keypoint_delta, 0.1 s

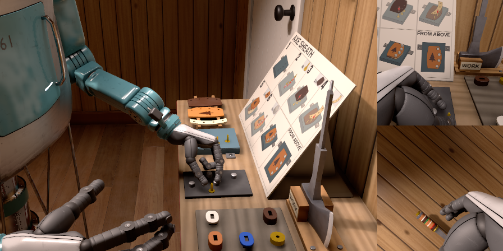R -74 299 386, 65 -9 75, 75 -5 -66, 96, tips 15 -12 123, 21 106 124, 4 106 125. L 45 515 758, 24 72 -65, -94 0 -34, 7, tips 15 -31 124, 15 -62 126, 7 -44 74. Base. Camera 552, 0 45 89, 100 1 0

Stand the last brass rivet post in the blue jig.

R500500500 L502510495t500500500i500499500m500500500 B500500500
